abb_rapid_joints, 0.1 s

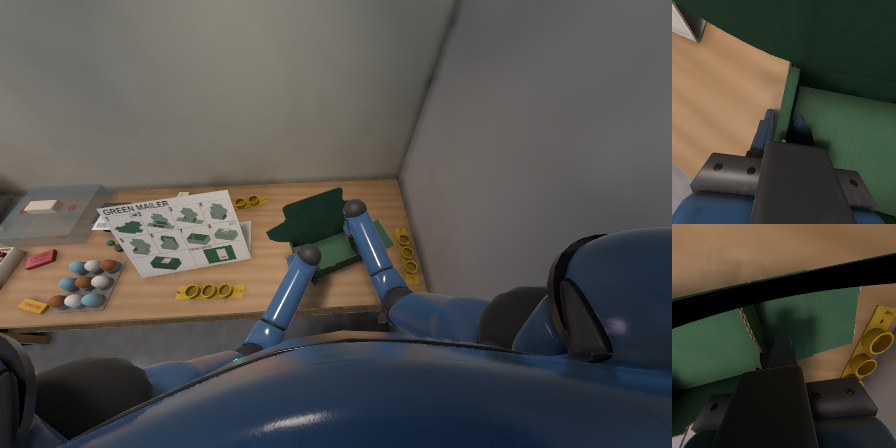R joints -11 12 84 -9 -96 -5, 512 -169 53, 4 -16 -99, 25 -95 16, 0. L joints -31 1 89 -26 -82 47, 465 97 25, 34 30 -89, 29 -93 -21, 27. Torso joints 753. Base. Camera 95 -9 868, 52 -8 -85, -15 -99 0
T_ROB_R: MoveAbsJ [-10.9,12.2,84.1,-9.4,-95.9,-4.9], vmax, fine, tool0;
T_ROB_R: g_MoveTo 0.0;
T_ROB_L: MoveAbsJ [-30.9,1.3,88.9,-26.0,-82.3,47.1], vmax, fine, tool0;
T_ROB_L: g_MoveTo 27.5;
Set_torso [752.5];
Set_base [0.0,0.0,0.0];

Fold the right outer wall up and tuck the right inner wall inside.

T_ROB_R: MoveAbsJ [-5.4,13.7,80.5,-12.0,-92.5,-10.1], vmax, fine, tool0;
T_ROB_L: MoveAbsJ [-31.0,0.7,87.4,-27.2,-79.8,48.1], vmax, fine, tool0;
T_ROB_L: g_MoveTo 26.1;
Set_base [0.0,0.1,0.0];
